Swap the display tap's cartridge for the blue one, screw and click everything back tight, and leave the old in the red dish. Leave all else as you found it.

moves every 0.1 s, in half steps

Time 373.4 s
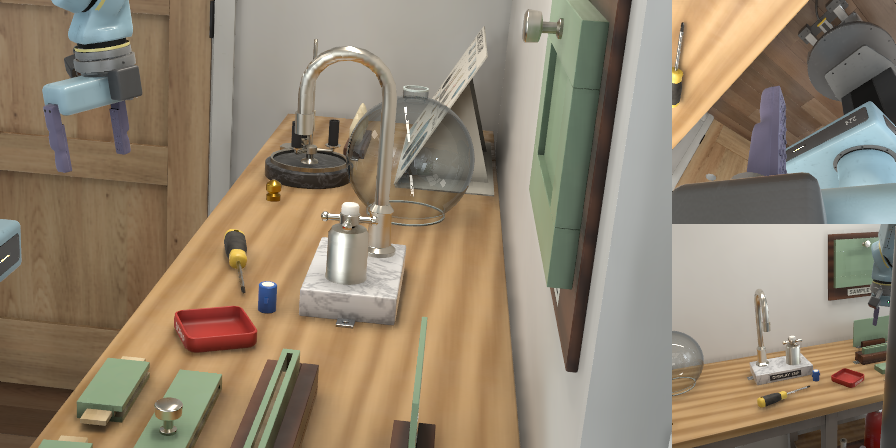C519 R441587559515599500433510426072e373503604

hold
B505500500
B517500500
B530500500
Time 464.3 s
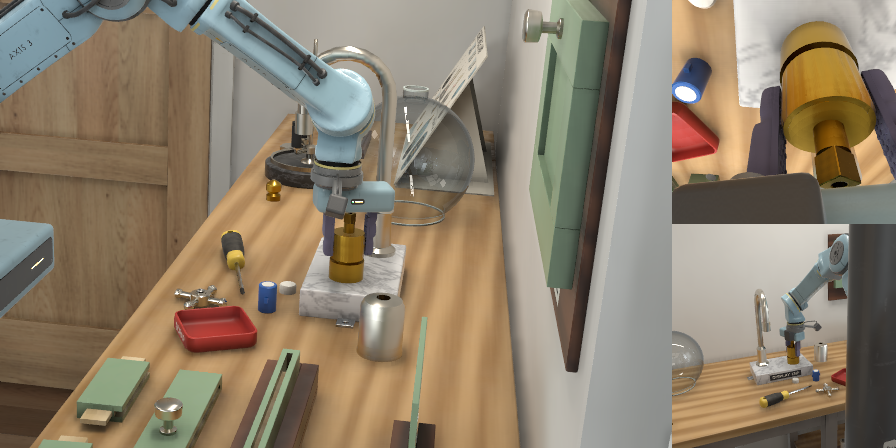C519 R507627594500600500598500522044e435537587

R510498486502398501500
R509498490502416501500e503522461
R505498497500456500500e502514473
R500498500
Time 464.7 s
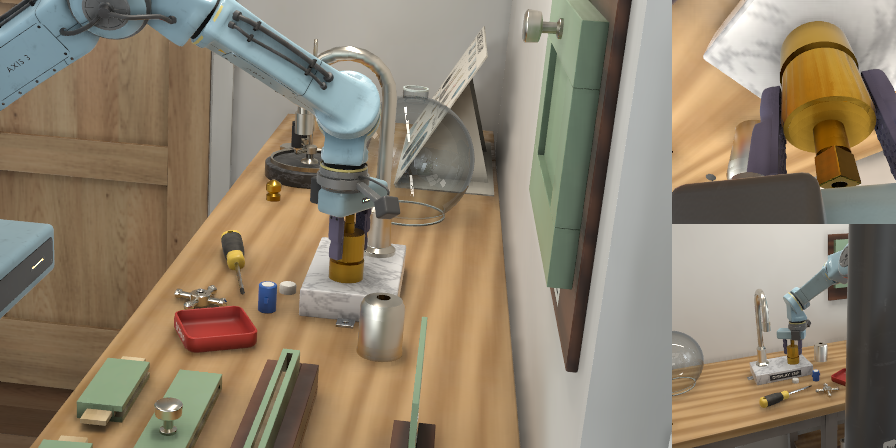C519 R509627591500600500562500579044e436541579

R498498501500498500500
hold
hold
R500500500
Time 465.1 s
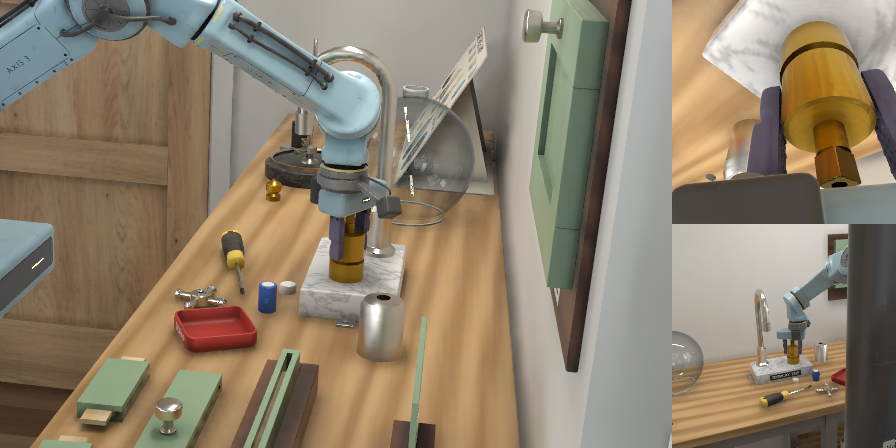C519 R509627591500600500561500579044e436541579

hold
hold
hold
R498500499500500500510
R498500499500500500509
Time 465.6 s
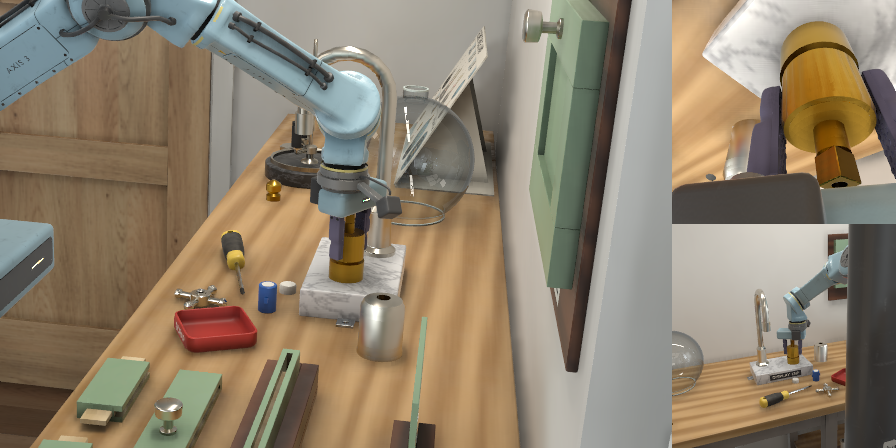C519 R509628591500600500561500579047e436541579

hold
hold
R499500502500510500500
R491500508500548500500e498484527
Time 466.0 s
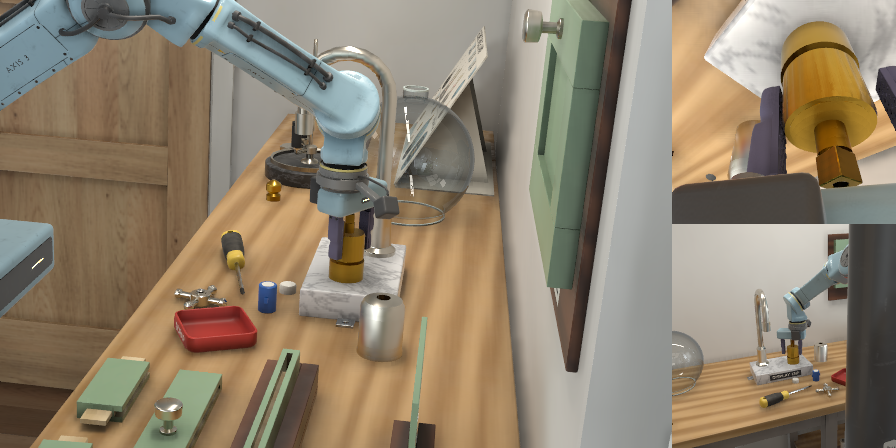C519 R509628591500600500567500574053e436541579

R484498512500584500500e494474542
R485496516500600500500e494476542
R490500518500602500500
R496500522500604500500
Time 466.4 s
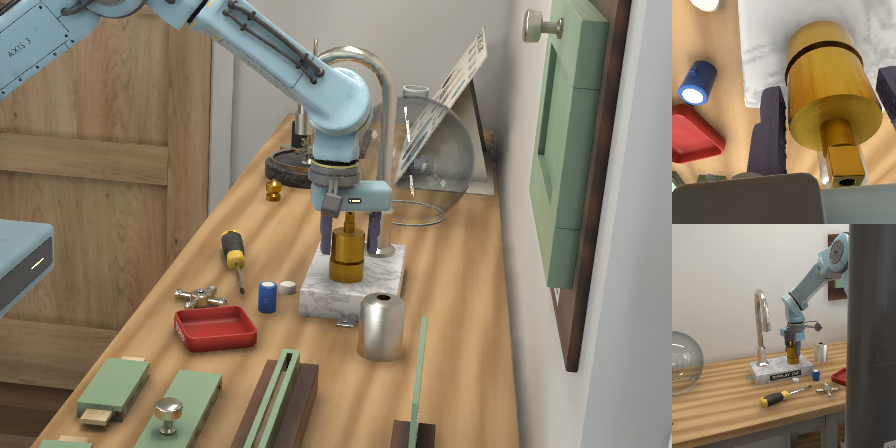C519 R506627594500600500598500519053e435536588

R499500525500606500500
R506500523500606500500
R511500520499606502500
R516500517499608502500
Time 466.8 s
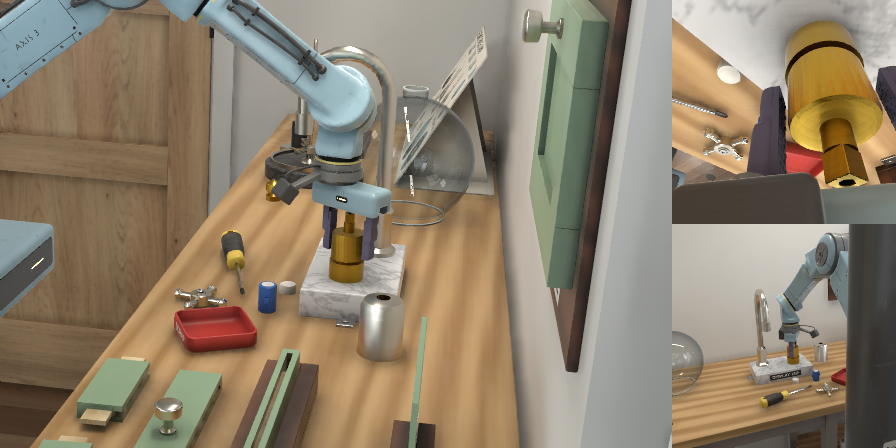C519 R507627599500600500574500433053e436535597

R518502516500610500500
R521500513500610500500
R522500509500610500500
R522502503499610502500
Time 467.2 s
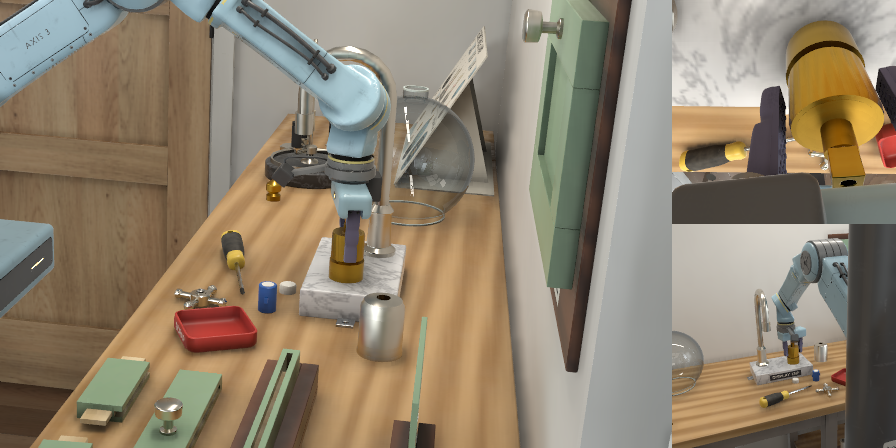C519 R512627602500600500499500400053e439538606

R522502496499610502500
R520500489500608500500
R517500484500608500484
R510500486499574502500
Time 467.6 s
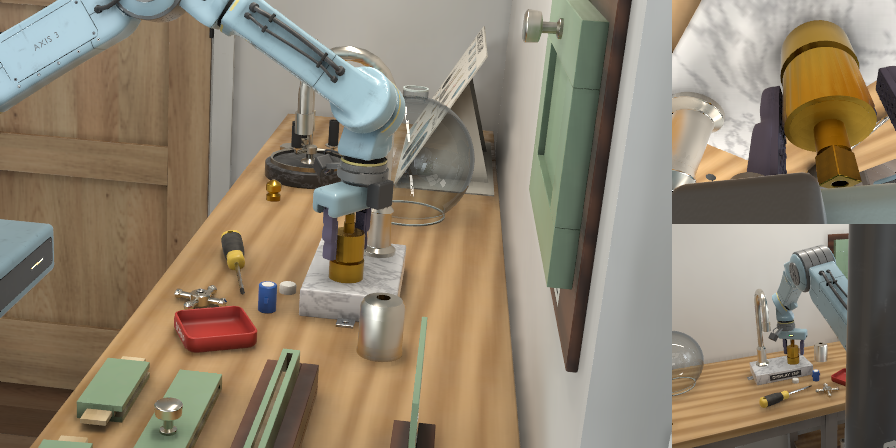C519 R516627599500600500428500430051e442542613

R504500495500532500500
hold
R498500499
R498500499500498500500
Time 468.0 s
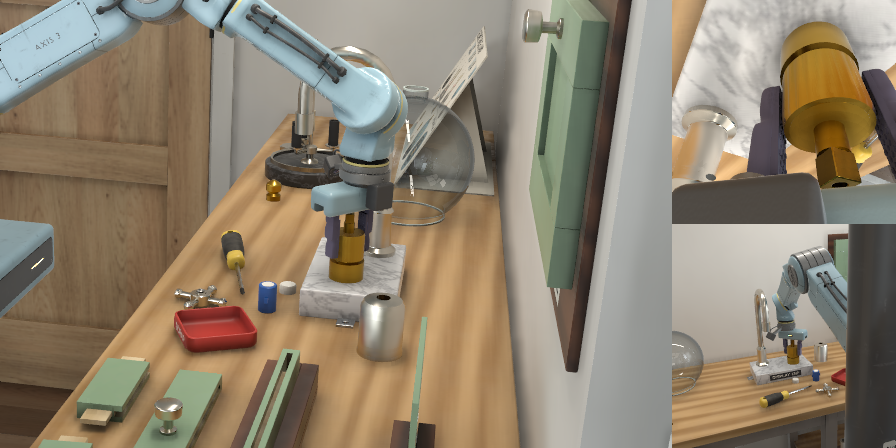C519 R516627599500600500423500436044e443543613

hold
R494500505500466500490
R487500509500420500500
R483500509500396500500
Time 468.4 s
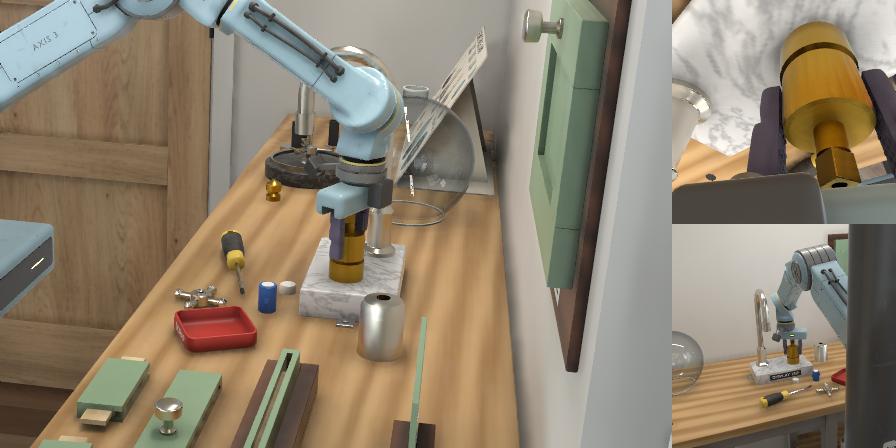C519 R515627600500600500454500411044e442541612

R479500506500390500500
R479500502501390498500
R480500498501388498500
R481500494500390500500
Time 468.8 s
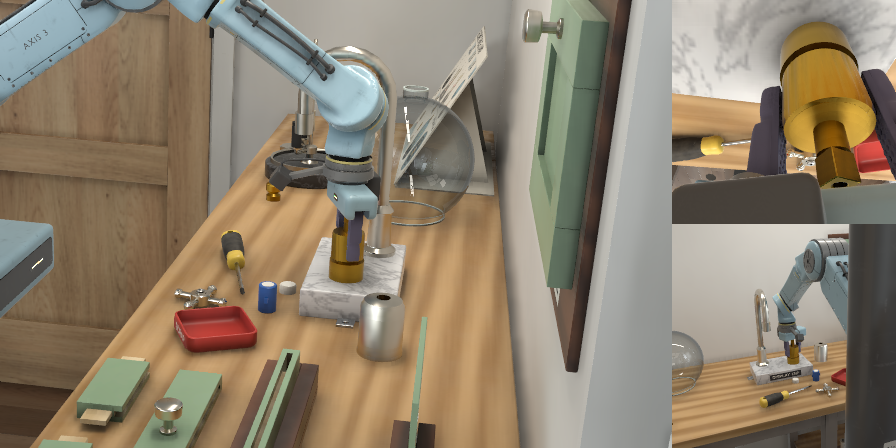C519 R510627600500600500535500406044e439537604

R482498490502392501500
R485498487502390501500
R488498484502390501500
R493498483502392501500
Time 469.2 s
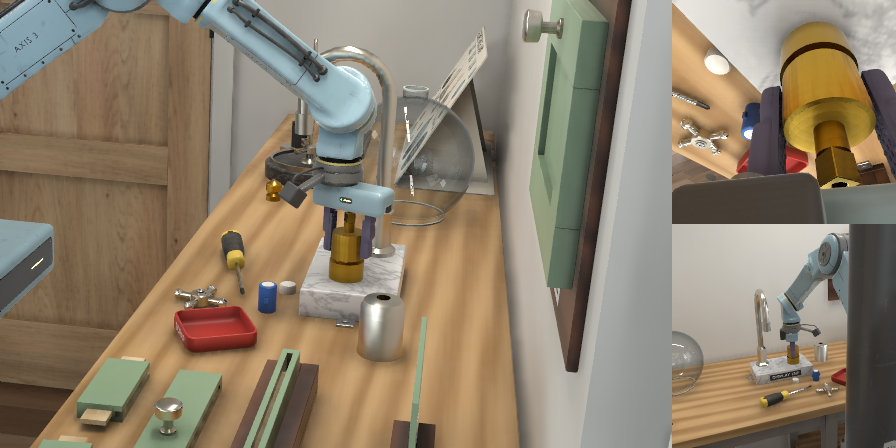C519 R507627597500600500593500463044e436536595

R495496482502394501500
R499496481502394501500
R503494482502396501500
R507494483500398500500
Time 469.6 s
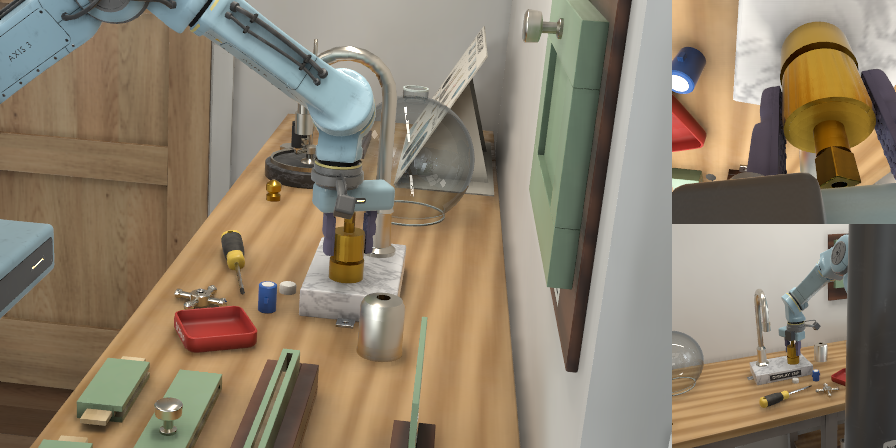C519 R507627593500600500595500532044e435537586

R511492484500398500500
R510492488500416500500e501518461
R504496493500456500500
hold
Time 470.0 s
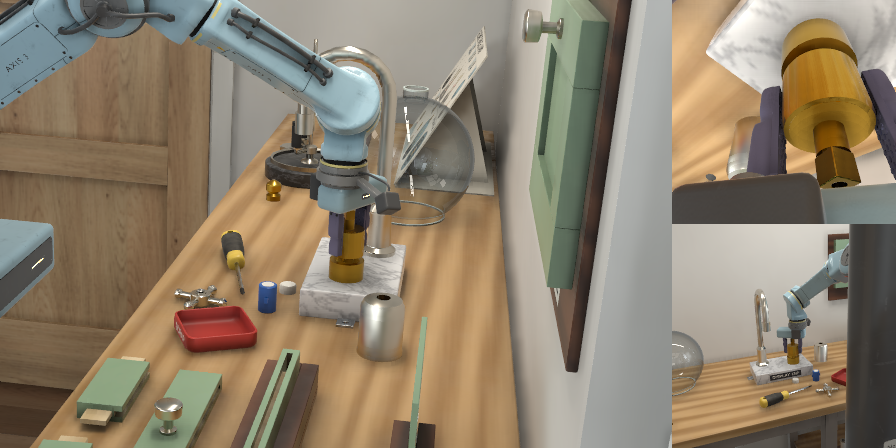C519 R509626591500600500561500579044e436540579

hold
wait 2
R500500500
R500502500
hold
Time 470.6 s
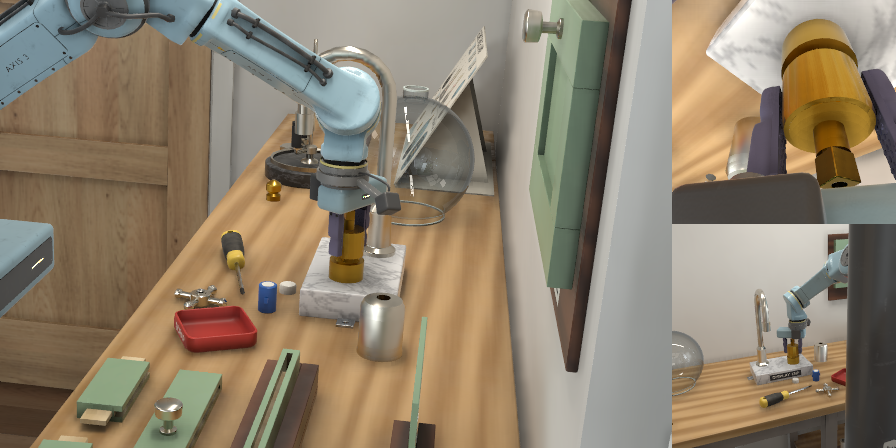C519 R509626591500600500562500579044e436540579

hold
hold
R500478500
R500456500
R500444500
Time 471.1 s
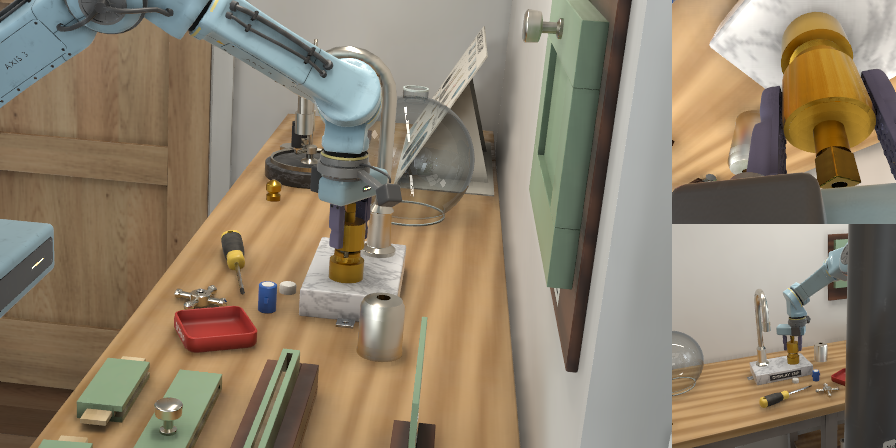C519 R509622591500600499562500579044e434538580

R499450498502502501500
R489470486502522501500
R477492472500546500500
R465518456500568500500
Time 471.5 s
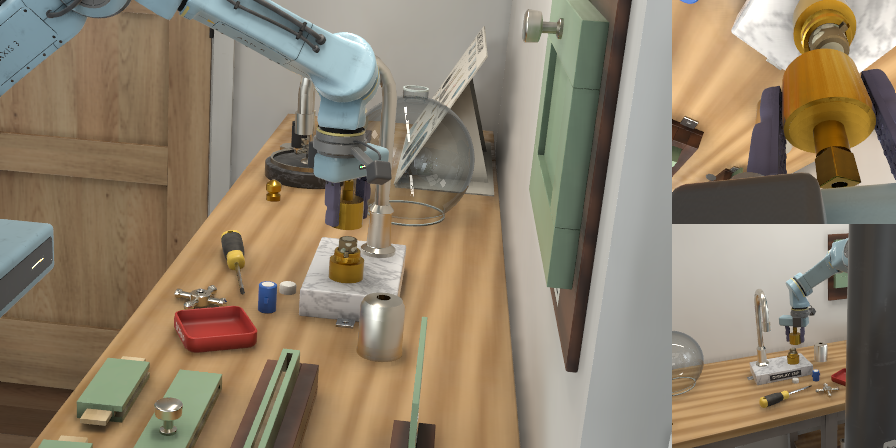C519 R507615589500600500571500571044e431534580

R458538446500584500500
R455556442500590500500
R456566445500590500500
R459574448500586500500
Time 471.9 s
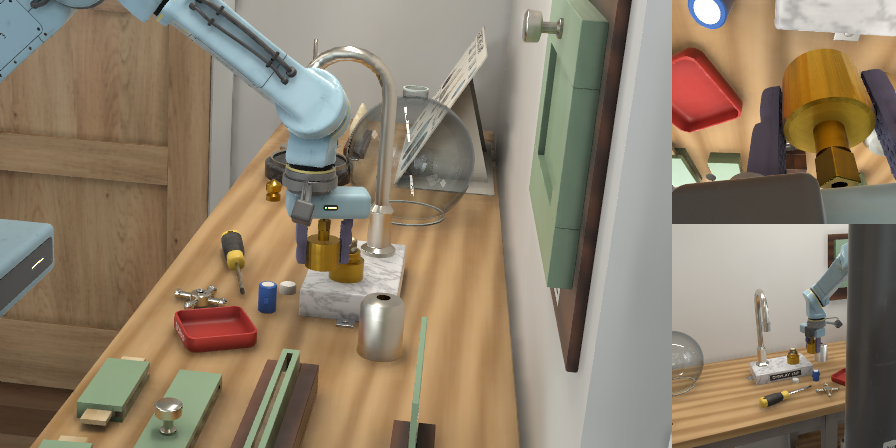C519 R497627576500600500600500507044e427532577

R464578454500574500500
R477570472500546500500
R489558486500522500500
R499540498
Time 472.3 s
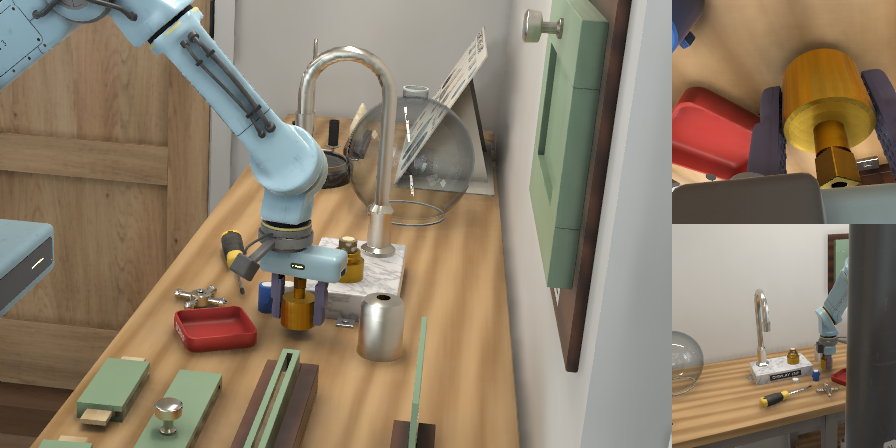C519 R491642569500600501595500469044e430537574

R500524500498502499512
hold
R500502500
hold
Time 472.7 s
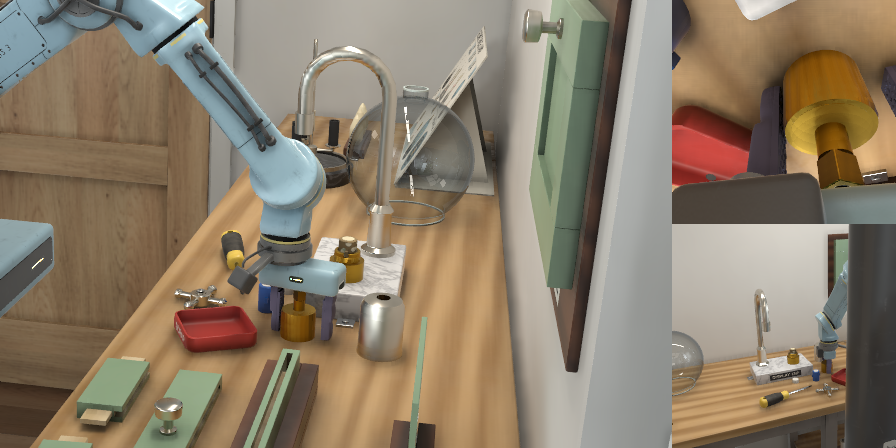C519 R491645569500600500595500468056e432538574

hold
hold
R498470501
R497438503500502500485
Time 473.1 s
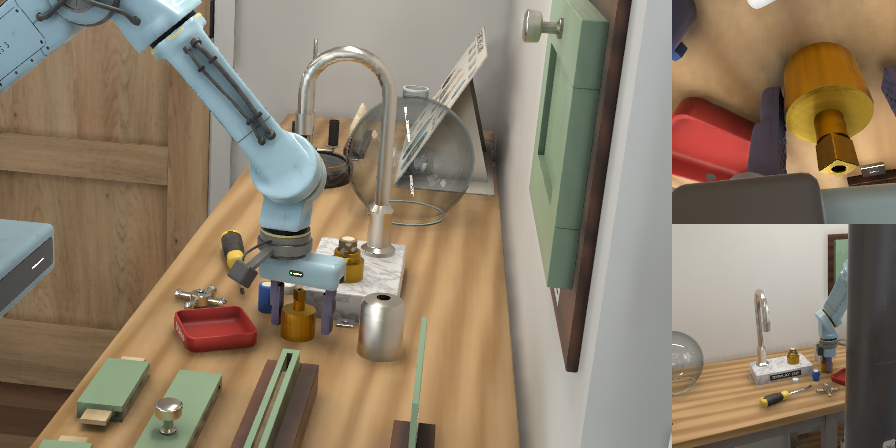C519 R491643569500600500595500468056e431537575

R500414513501512496500
R507412525500528492500
R516432544502550486500
R521458561504572480500
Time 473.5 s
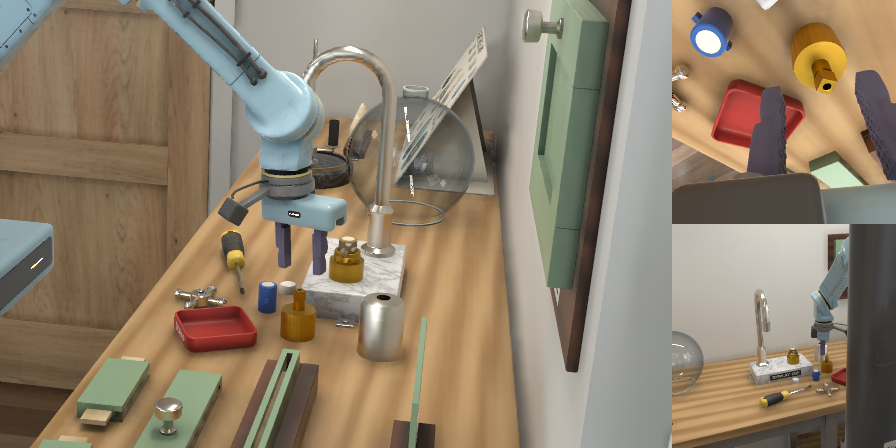C519 R493625574507600500585494448041e423527581

R525474568507582477500
R527476569512582474500
R527476569516582474500
R527474569518582474500
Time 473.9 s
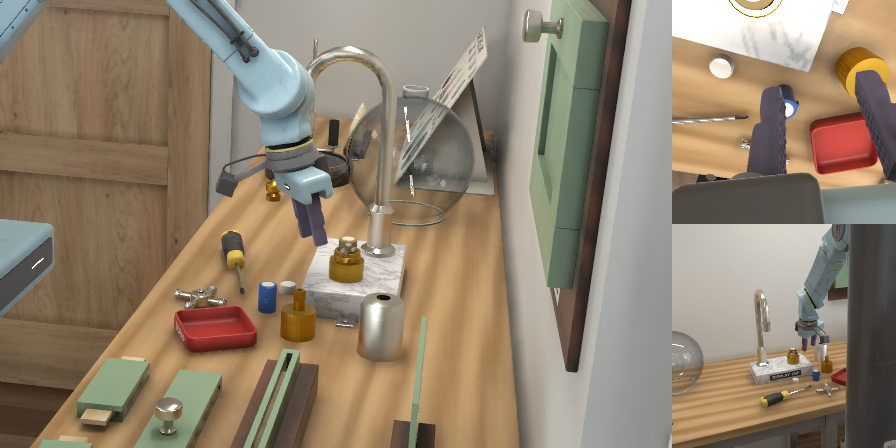C519 R499619591528596498529490405041e421521596

R525476564520574477500
R520480550518560480500
R512488531514538488500
R504496514
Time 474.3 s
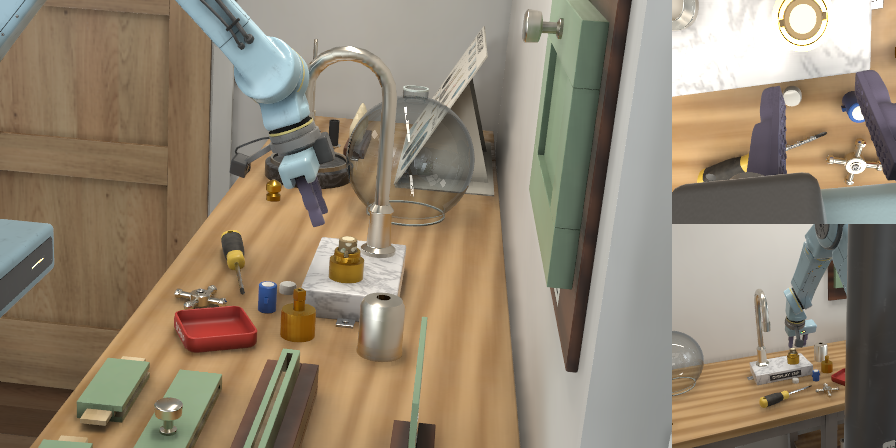C519 R503615601539592497491500400041e419518607

hold
R500500500500500500500
hold
R500500500
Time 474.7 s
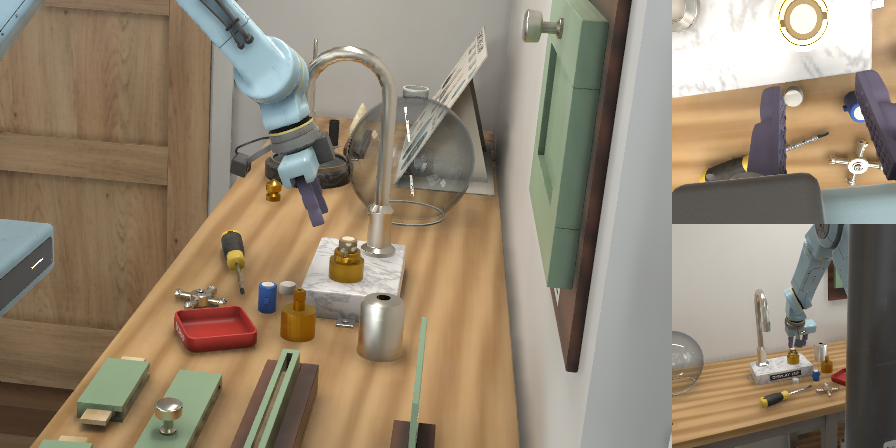C519 R503615601539592497491500400041e419518607

R518510497
R543522494
R550534492
R538538493
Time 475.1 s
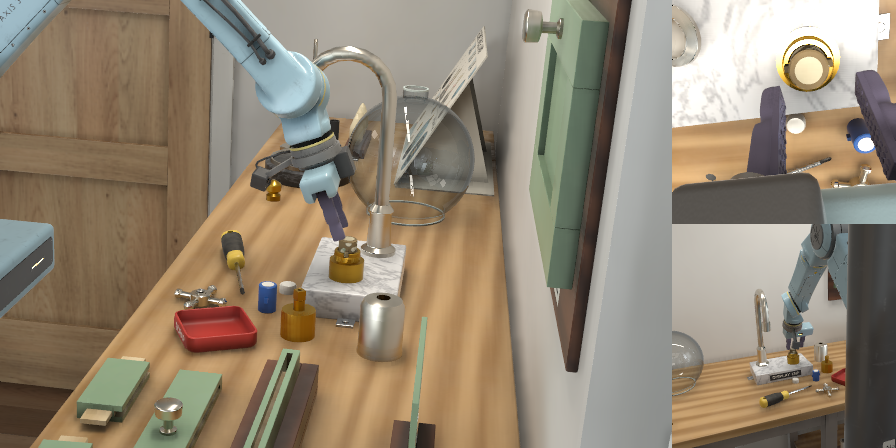C519 R511621599538592497491500400041e425523607

R521530494
R508518494
R502506494
hold
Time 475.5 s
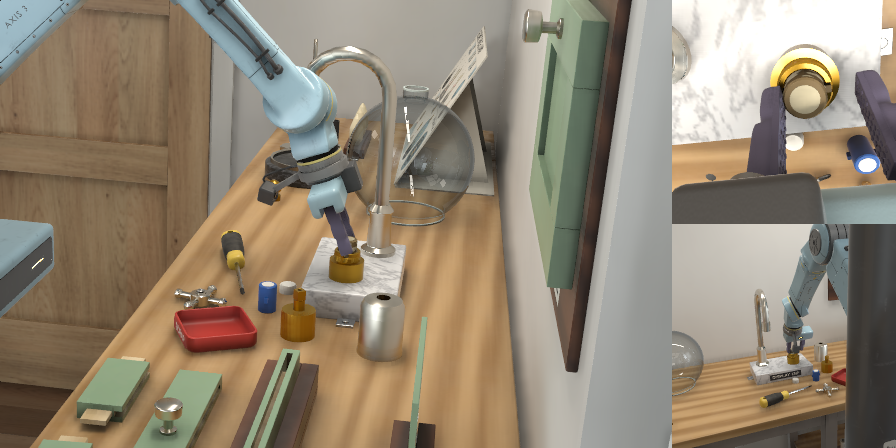C519 R513624598538592497491500400041e429527606

hold
R500500500500502500476
hold
hold
hold
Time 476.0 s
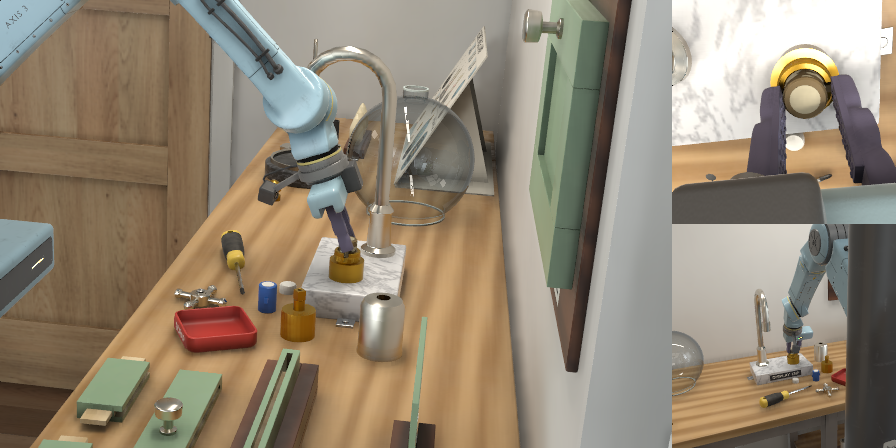C519 R513624598538592496490500400024e429527606

hold
hold
hold
R500500500500500500490
hold
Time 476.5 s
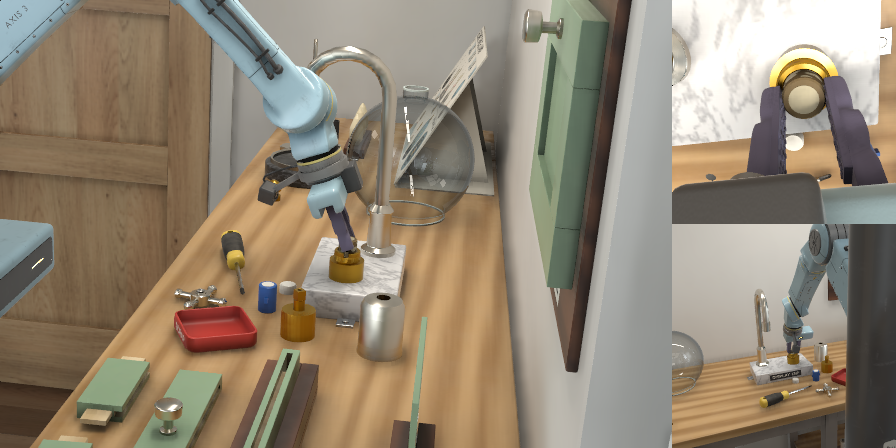C519 R513624598538592496490500400023e429527606

hold
hold
hold
R500488500
R500478500
